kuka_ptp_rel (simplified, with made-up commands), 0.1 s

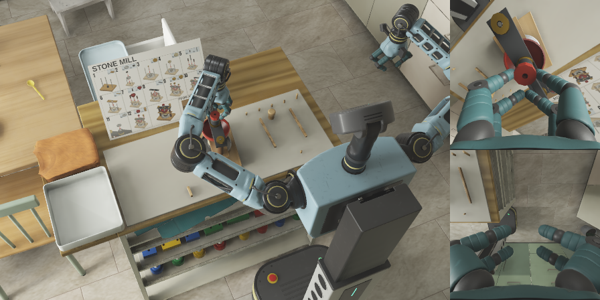R joints 126 72 -97 102 -72 114 -57, 408 -358 297, 0 0 -100, 1 -100 0, 34, tips 19 -25 109, 19 25 110, -19 25 109, -19 -26 110. L joints 116 49 -103 92 -73 97 94, 498 244 224, 0 0 -100, 61 79 0, 26, tips 19 21 130, 19 -21 130, -19 -7 126, -19 7 126. Torso joints 713. Base. Camera -533 636 1649, 51 -21 -83, -37 -93 1

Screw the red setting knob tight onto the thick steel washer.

R: PTP_REL {A1 0.04, A2 -0.05, A3 0.02, A4 -0.08, A5 0.03, A6 0.06, A7 -0.01}
L: PTP_REL {A1 -0.41, A2 0.43, A3 0.89, A4 1.03, A5 -0.24, A6 0.34, A7 -11.06}
L: GRIP(11.4)
